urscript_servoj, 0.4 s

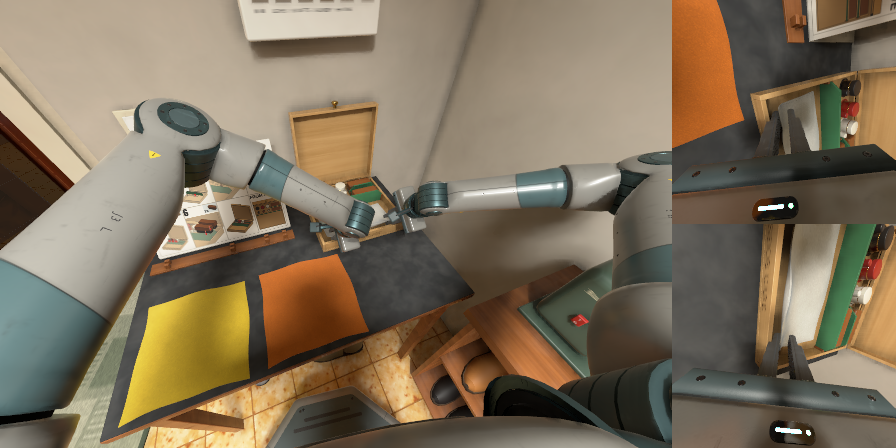R joints 91 59 -114 118 -138 52 -18, 649 -314 34, 58 8 -81, 80 11 58, 15. L joints 100 -9 -123 97 61 -72 36, 620 -111 32, 58 8 -81, 80 12 58, 15. Torso joints 606. Head -11 46. Camera 135 -19 592, 68 -14 -72, -20 -98 0
servoj([1.5851, 1.0272, -1.9915, 2.0606, -2.4038, 0.9100, -0.3192]) # right
rq_move(224) # right
servoj([1.7430, -0.1503, -2.1491, 1.6947, 1.0670, -1.2519, 0.6242]) # left
rq_move(225) # left
set_torso([0.606])
set_head([-0.2006, 0.7995])

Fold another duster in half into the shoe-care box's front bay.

servoj([1.6343, 1.0538, -2.0066, 2.1140, -2.3805, 0.9364, -0.3192]) # right
servoj([1.7781, -0.1491, -2.1224, 1.7400, 1.0937, -1.2789, 0.6397]) # left
set_torso([0.607])
set_head([-0.2018, 0.7991])
